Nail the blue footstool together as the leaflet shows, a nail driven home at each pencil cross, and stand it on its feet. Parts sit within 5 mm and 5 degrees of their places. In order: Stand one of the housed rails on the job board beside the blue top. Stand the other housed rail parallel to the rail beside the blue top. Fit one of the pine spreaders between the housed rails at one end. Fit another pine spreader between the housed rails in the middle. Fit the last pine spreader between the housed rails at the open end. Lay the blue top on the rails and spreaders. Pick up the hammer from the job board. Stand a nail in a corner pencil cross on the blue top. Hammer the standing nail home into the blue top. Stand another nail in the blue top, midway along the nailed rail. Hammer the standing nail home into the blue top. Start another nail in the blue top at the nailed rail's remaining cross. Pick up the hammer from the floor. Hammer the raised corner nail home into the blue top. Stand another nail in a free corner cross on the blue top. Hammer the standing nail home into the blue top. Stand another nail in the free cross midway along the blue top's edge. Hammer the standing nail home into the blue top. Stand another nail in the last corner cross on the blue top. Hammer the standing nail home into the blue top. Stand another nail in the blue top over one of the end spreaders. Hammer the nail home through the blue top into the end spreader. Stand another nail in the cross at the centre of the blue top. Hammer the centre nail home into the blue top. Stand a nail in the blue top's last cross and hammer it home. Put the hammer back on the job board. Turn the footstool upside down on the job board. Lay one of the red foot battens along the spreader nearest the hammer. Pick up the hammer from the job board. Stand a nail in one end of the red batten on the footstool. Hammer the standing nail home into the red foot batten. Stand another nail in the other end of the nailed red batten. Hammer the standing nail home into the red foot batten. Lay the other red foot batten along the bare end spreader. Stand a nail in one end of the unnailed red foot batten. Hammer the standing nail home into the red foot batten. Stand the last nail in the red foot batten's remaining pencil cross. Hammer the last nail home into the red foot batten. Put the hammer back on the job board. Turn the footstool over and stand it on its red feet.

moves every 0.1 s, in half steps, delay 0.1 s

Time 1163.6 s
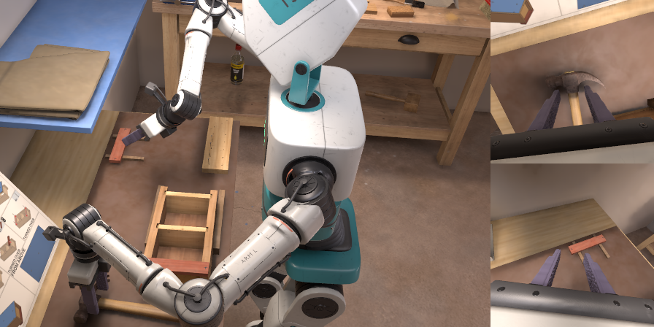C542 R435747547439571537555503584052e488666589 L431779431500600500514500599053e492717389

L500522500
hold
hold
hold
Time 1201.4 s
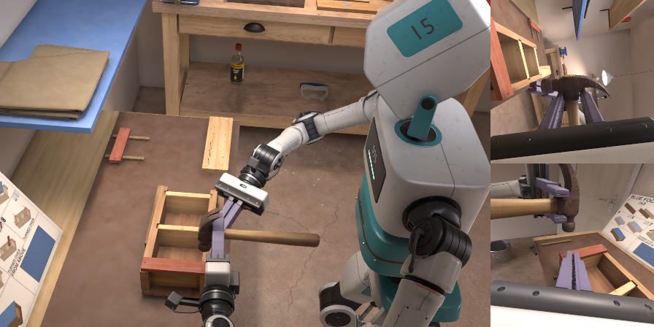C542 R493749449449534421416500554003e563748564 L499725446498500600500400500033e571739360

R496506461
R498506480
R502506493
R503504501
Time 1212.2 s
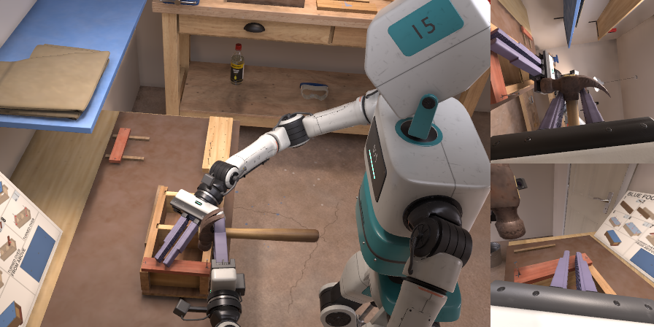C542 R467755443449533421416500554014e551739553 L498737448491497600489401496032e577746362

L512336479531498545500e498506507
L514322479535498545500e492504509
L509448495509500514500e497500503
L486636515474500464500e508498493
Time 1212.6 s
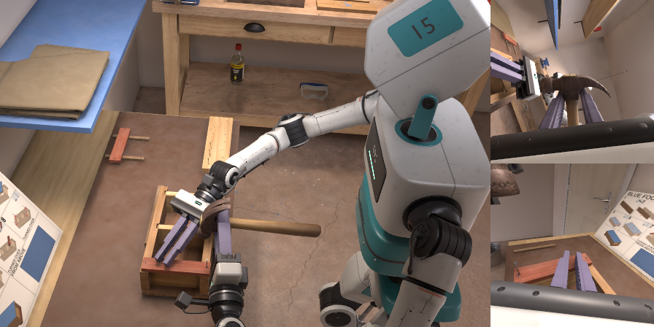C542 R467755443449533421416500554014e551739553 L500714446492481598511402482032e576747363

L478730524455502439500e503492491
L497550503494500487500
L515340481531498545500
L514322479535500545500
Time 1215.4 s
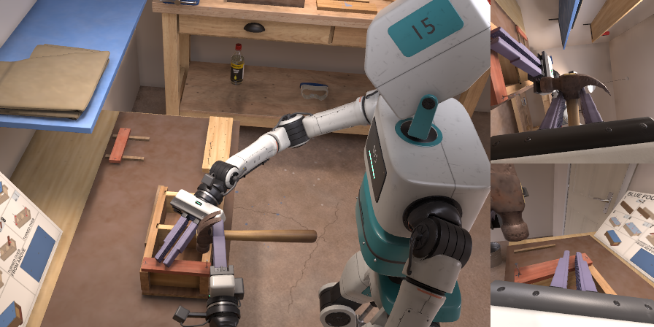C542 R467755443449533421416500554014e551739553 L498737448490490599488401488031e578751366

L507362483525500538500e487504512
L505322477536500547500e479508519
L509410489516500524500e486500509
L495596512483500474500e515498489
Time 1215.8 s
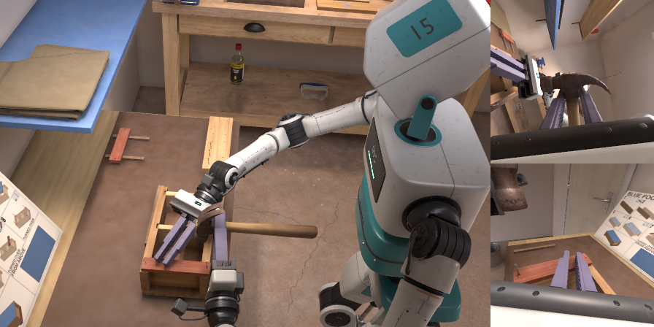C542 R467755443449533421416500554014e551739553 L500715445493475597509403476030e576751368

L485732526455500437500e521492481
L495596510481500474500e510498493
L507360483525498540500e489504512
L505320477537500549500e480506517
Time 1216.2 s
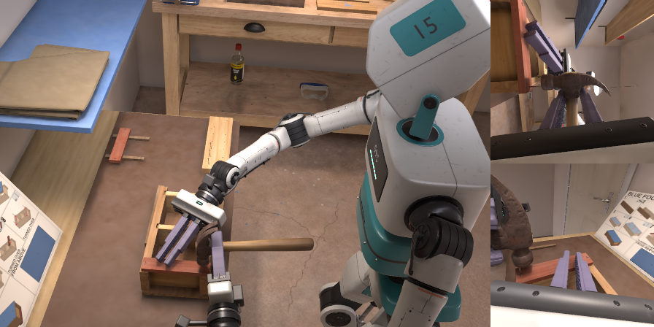C542 R467755443449533421416500554014e551739553 L498727447491481598499402481030e578752367

L509408489516500524500
L495598512479500473500
L485734526451500438500
L494596508481500474500e510496491
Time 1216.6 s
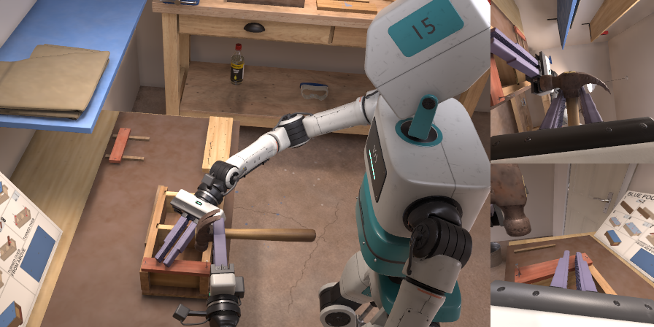C542 R467755443449533421416500554014e551739553 L498738448490491599487401490031e578751366

L507358483529498539500e488502510
L507318477537500549500
L509408489514500525500
L495596512479500473500
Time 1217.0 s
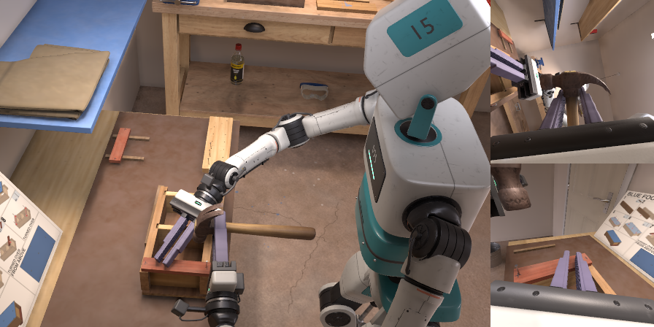C542 R467755443449533421416500554014e551739553 L500715445494474596509404475030e576751368

L485734526452500435500e520490477
L494596508483500474500e510496491
L507356483528498542500e489504512
L506316479535498550500e480506517
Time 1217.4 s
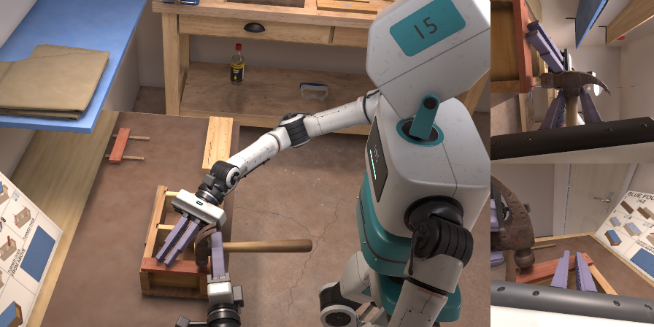C542 R467755443449533421416500554014e551739553 L499727447491481598498402481030e578752367

L509408489e487498506
L495598512479500473500e512494486
L484734524453500437500e519490479
L494596508483500474500e508498493
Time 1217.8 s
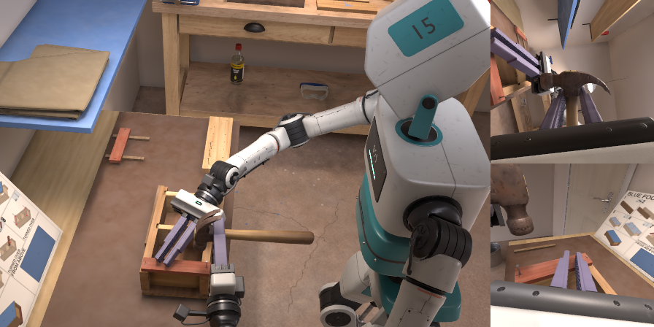C542 R467755443449533421416500554014e551739553 L498739448490492599487401491031e578750366

L507352483527500540500e487506512
L510316480535500550500e480506515
L509408489514500523500e489498506
L495598512479500473500e515494487
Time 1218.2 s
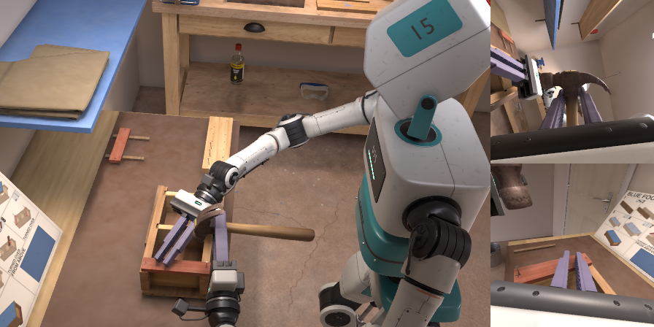C542 R467755443449533421416500554014e551739553 L500716445493475597508403476030e576751368

L483732524453500437500e519490479
L494598508481500474500e510500493
L507352483528498542500e489504512
L507362483516500543500e486490496
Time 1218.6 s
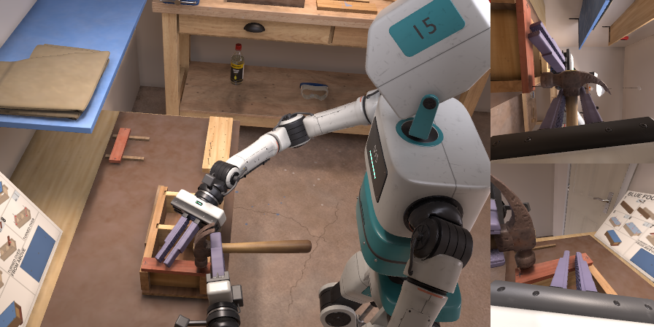C542 R467755443449533421416500554014e551739553 L498727447491484598498401483030e578751367

L504504499469500508500e491460465
L497574505461498489500
L496534499
L500504500496500499500
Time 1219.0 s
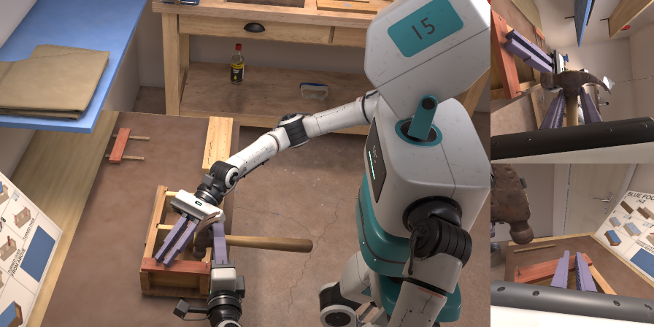C542 R467755443449533421416500554014e551739553 L499730446491501600500400501030e576745362

L500498500500500500500
L500496500501500504500
L500484500498502540500
L500466500493502584500
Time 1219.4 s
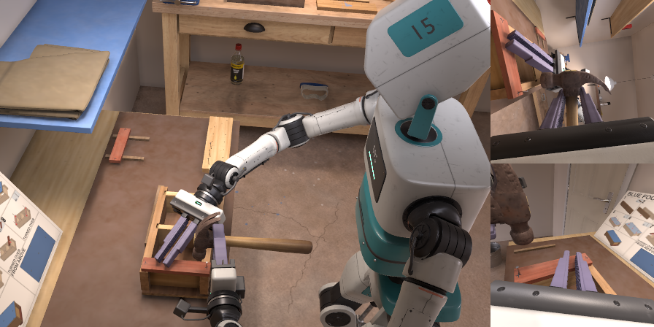C542 R467755443449533421416500554014e551739553 L499729447491501600512401502030e576746362

L500462500492500607500e490516522
L500472500491500612500e491518524
L500478500491502612500e490520526
L498480501492502607500e488518529
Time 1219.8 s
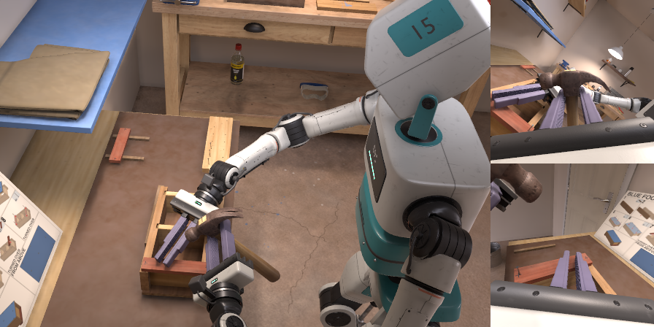C542 R467755443449533421416500554014e551739553 L499723446491501600582443507030e574750368

L498488501496500573500e493512519
L500496500499500530511
L500500500
hold
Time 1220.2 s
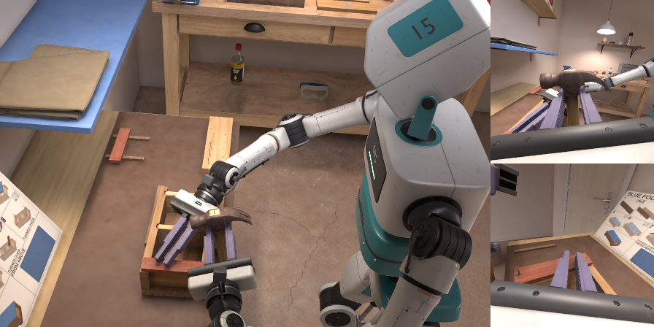C542 R467755443449533421416500554014e551739553 L499722446492500600596473508030e573752370

hold
hold
hold
L500498500500500500460
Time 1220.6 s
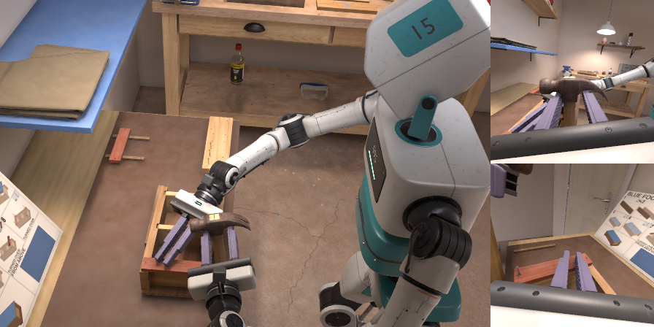C542 R467755443449533421416500554014e551739553 L499722447492500600596473508041e573752370

hold
hold
hold
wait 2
L500500500501498497500
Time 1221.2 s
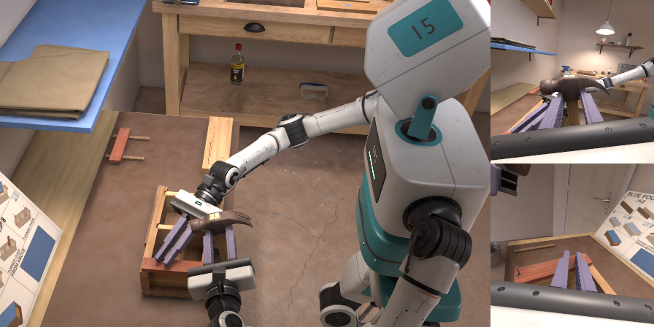C542 R467755443449533421416500554014e551739553 L499722447492500600596473507033e573751370

L499506498502498461500
L499512498507500416500
L498516501510500392500
L498520501510500388500
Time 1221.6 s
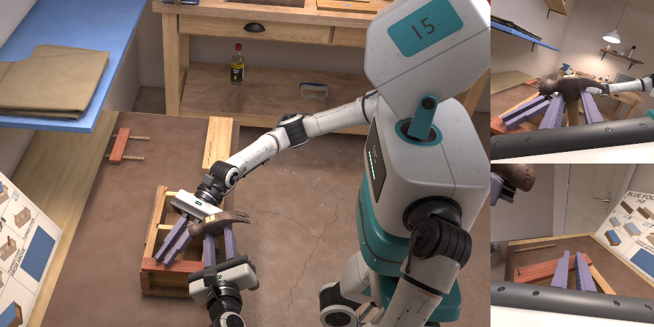C542 R467755443449533421416500554014e551739553 L499724446491500600576436507033e574749367

L500526500509498388500e512478471
L500532500510498392500e512478471
L500524500506500427500
L499510498504500472500
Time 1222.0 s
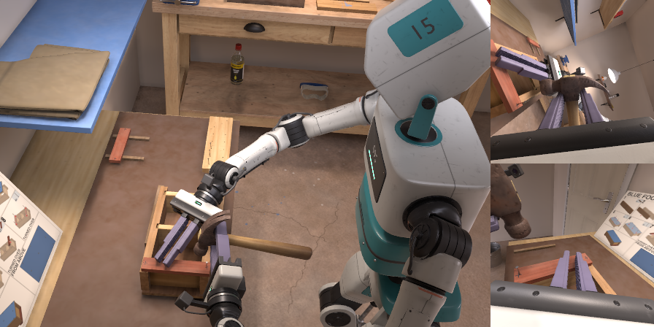C542 R467755443449533421416500554014e551739553 L499730447491500600505400501033e576745362

hold
hold
hold
hold
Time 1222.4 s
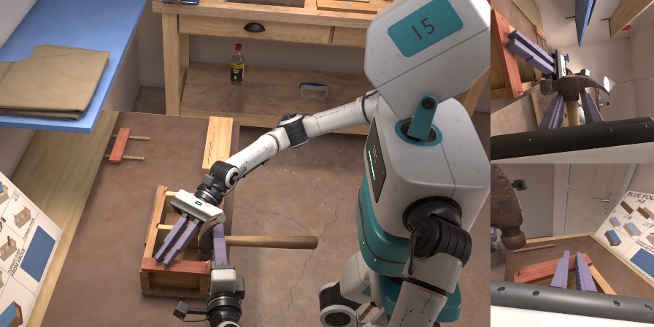C542 R467755443449533421416500554014e551739553 L499731446491500600500400500033e577745361

hold
L500496500
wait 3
L496440495532502509500
L496392489558504517500
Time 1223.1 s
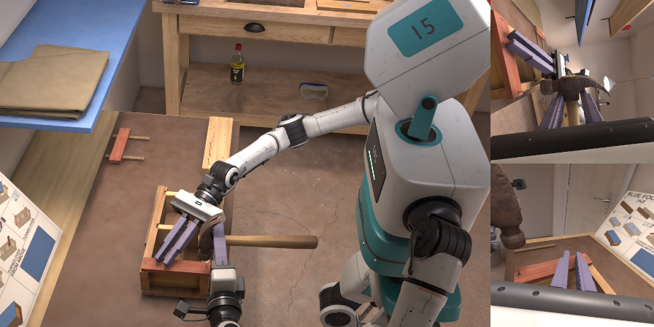C542 R467755443449533421416500554014e551739553 L499729446491498600501400498033e576748364

L497420490544504513500
L497496499512500498500
L489640518473500460500e520496483
L486730528453500437500e518490477
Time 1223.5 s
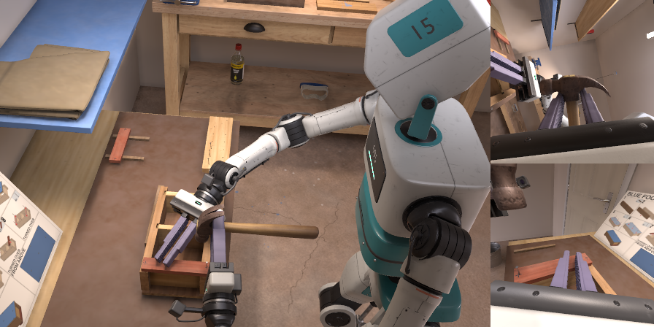C542 R467755443449533421416500554014e551739553 L498721445492476597504403476033e576751368

L497548505492500488500e507498496
L508374485522498537500e492502507
L499472496504500507500e499500498
L495652516468502458500e505492488
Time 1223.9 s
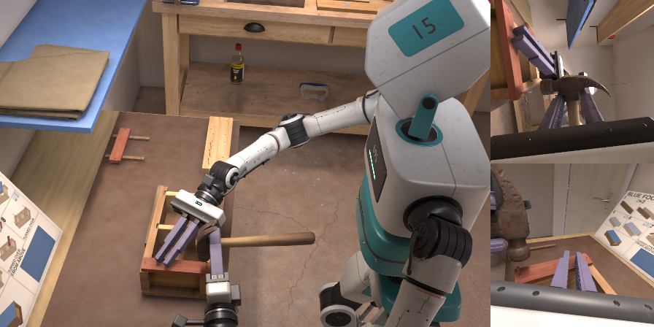C542 R467755443449533421416500554014e551739553 L497724446491479597500402479032e576751367

L499538503497500490500e506504500
L507372483524498536500e493504511
L497472499506500506500
L493652519468502458500e505492488
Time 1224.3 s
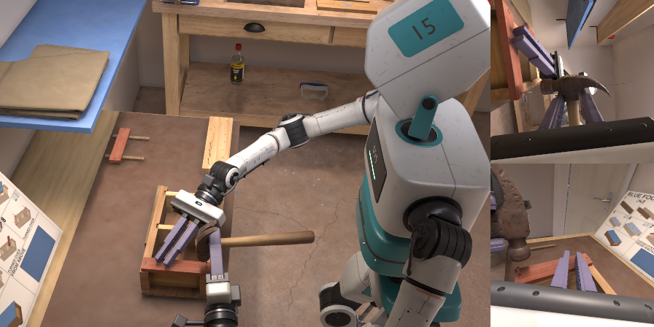C542 R466755443449533421416500554014e551739553 L497724446491479597500402479032e576751367

L499540503496500489500e505502496
L507372481524498536500e494502506
L499472496504500507500
L495654518466502458500
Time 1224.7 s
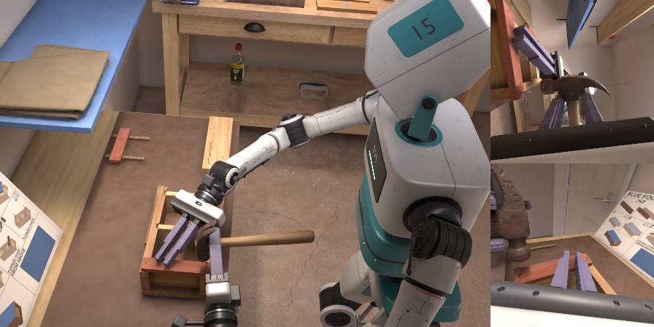C542 R466755443449533421416500554014e551739553 L497724446491479597500402479032e576751367

L499540503497500490500e506504500
L505370484526498536500e492502507
L497472497506500506500e499498498
L495654518466502458500e505492490
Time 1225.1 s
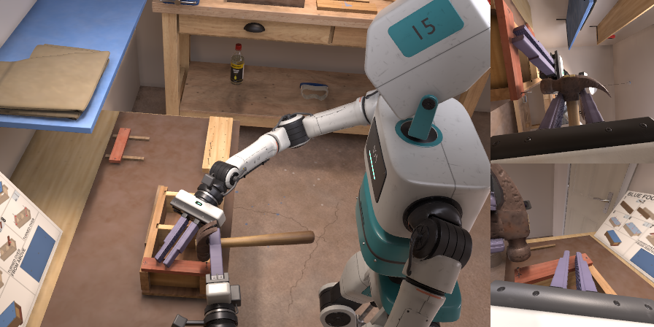C542 R467755443449533421416500554014e551739553 L497724446491478597500402478032e576751367

L499542503494500489500e506504500
L505370484524498536500e492504509
L497472497506500506500e499500498
L495654516468500460500e507492487
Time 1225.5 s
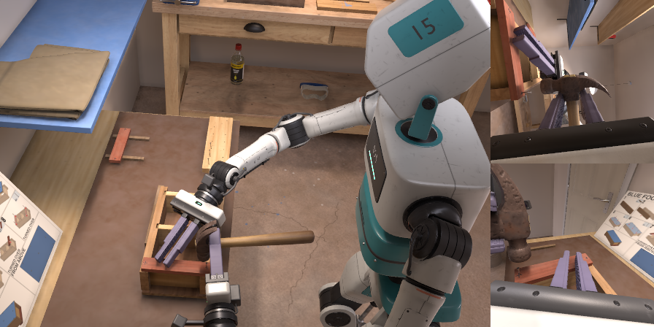C542 R467755443449533421416500554014e551739553 L497724446492479597500402479032e576751367

L499542503497500490500e508504499
L507370483524498536500e493504511
L499472496504500505500e500498500
L495656516466502458500e505492488
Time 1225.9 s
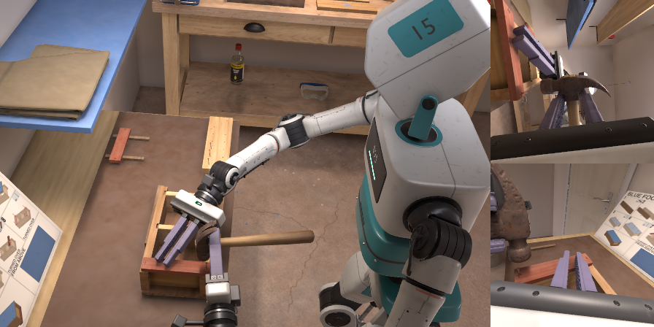C542 R466755443449533421416500554014e551739553 L497724446491479597500402479032e576750367

L499542503497500490500e506504500
L507368483527498538500e493506511
L499470496506500506500
L495656516466502458500e505492488
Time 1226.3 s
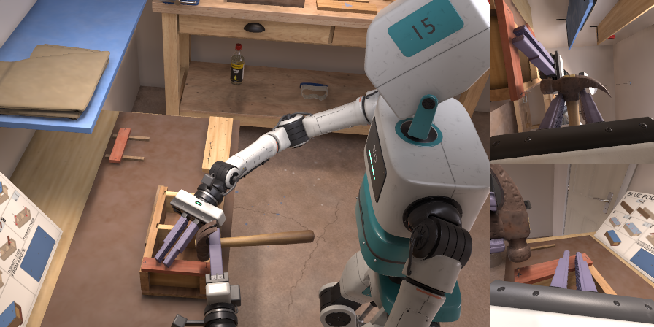C542 R467755443449533421416500554014e551739553 L497724446491479597500402479032e576751367

L499544503496500489500e506502498
L505368484527498538500e493504511
L497470497506500506500
L495654516466500458500
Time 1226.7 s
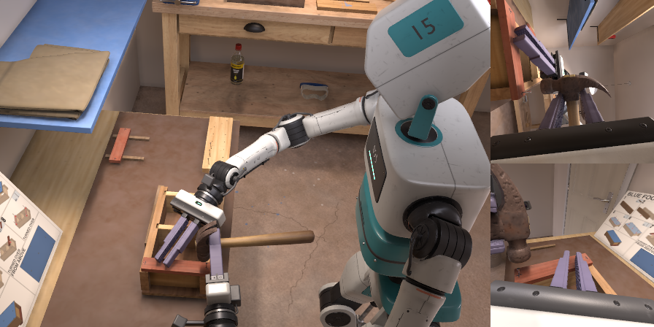C542 R467755443449533421416500554014e551739553 L497724446491479597500402479032e576751367

L499542503497500490500e508502498
L509352481527500544500e489500506
L510382484505500536500e491480484
L513526502459500503500e501456456
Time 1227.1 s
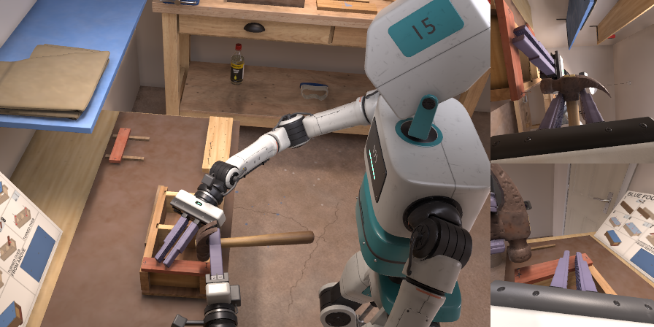C542 R466755443449533421416500554014e551739553 L498721446492479597504402479032e576749365

L504570505463498491500e507470468
L498528501
hold
hold
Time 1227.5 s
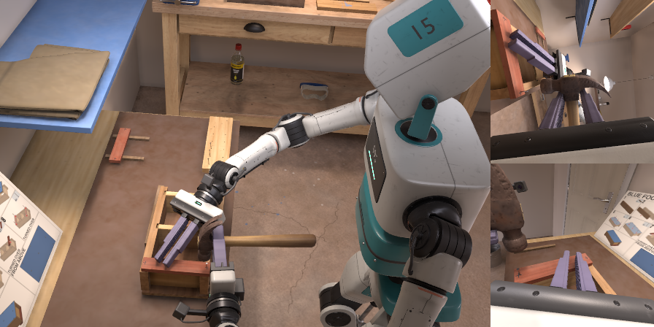C542 R467755443449533421416500554014e551739553 L499732446491500600500400500032e576745362

L498444494525502507500
L496398489544502513500
L498424492533502511500
L498498501508500498500
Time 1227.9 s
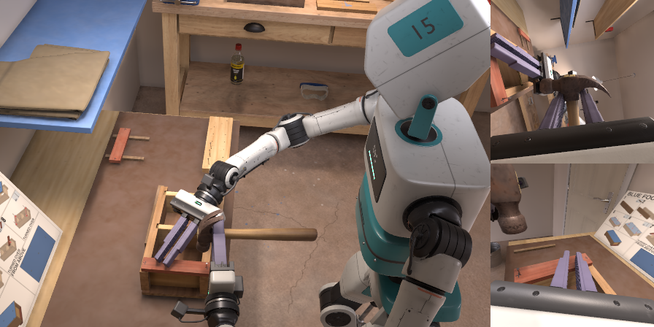C542 R467755443449533421416500554014e551739553 L498719445493480598506402481032e575749366

L489644518473500460500e514496485
L487734525453500437500e509490482
L497550503492500488500e505500496
L509358482523498541500e495502506
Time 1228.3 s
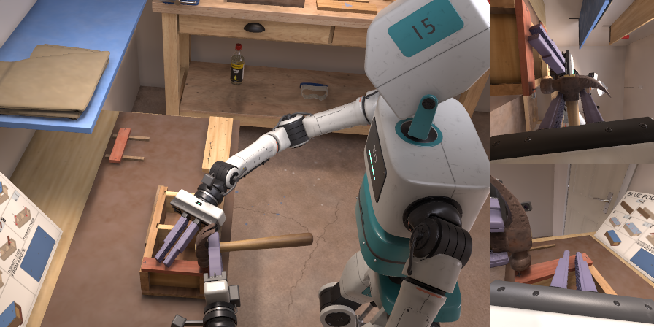C542 R467755443449533421416499554014e551739553 L497740448490494599485401493032e577749365

L509330481533500544500e490504509
L508444493509502514500e494498502
L492636515476500464500e512498492
L485732526455500439500e510496491
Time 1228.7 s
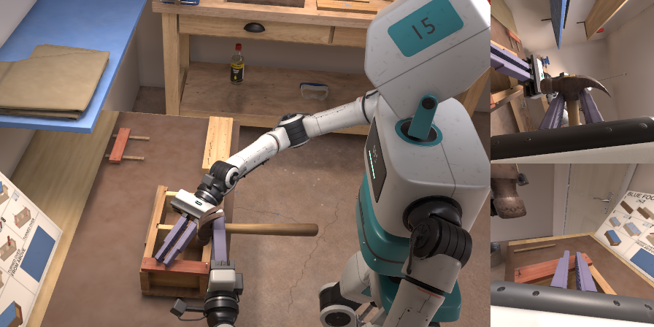C542 R467755443449533421416500554014e551739553 L498723446492483598501401483032e576749365

L497548503492500488500e506500498
L509358482528498542500e495504506
L506330479537500543500e491506511
L508442493509502514500
